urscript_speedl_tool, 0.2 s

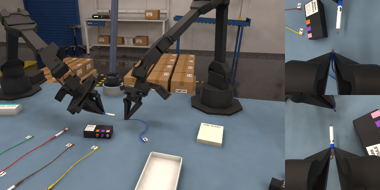R -151 373 718, 52 83 21, -28 40 -87, 6. L -52 376 685, -33 90 -30, 27 39 88, 4. Camera 1224, 0 40 92, 100 0 0

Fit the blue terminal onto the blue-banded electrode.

speedl(in_tool([0.000, 0.000, 0.000, 0.00, 0.00, 0.00]), a=5) # right
rq_move(251) # right
speedl(in_tool([0.001, 0.010, 0.003, -0.01, -0.02, -0.01]), a=5) # left
rq_move(255) # left
